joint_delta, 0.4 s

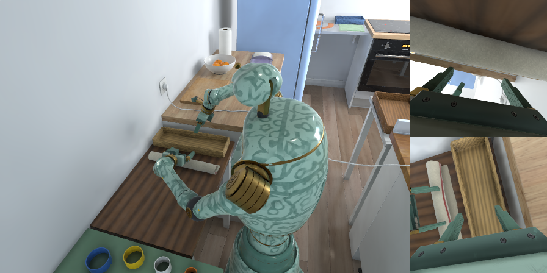R joints 73 76 -71 131 89 -91 83, 446 -325 951, 39 0 -92, -1 -100 0, 72. L joints 42 -9 -36 63 95 -69 128, 496 -190 873, -1 -94 -33, 100 -1 0, 109. Torso joints 306. Base. Camera -6 738 1754, 29 -74 -60, -94 -33 -5

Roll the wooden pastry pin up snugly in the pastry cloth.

L488532505539519479513500 B500500500
